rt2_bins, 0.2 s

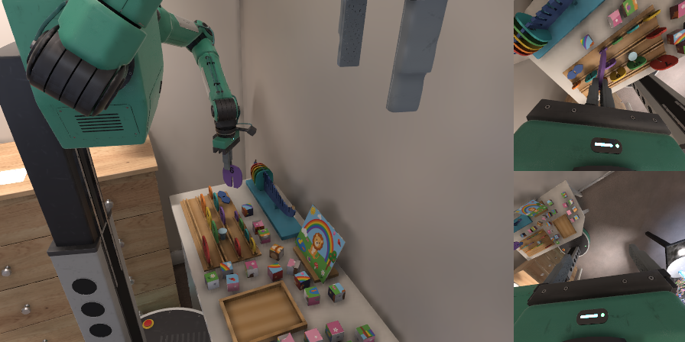R 420 -550 800, 0 0 -100, 0 -100 0, 110. L 300 279 238, -1 -1 -100, -50 -87 1, 5. Base. Camera 292 -847 889, 8 85 -52, 99 -11 -2

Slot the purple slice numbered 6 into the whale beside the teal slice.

0 128 128 128 128 128 128 0 149 145 132 129 127 157 255 128 128 128
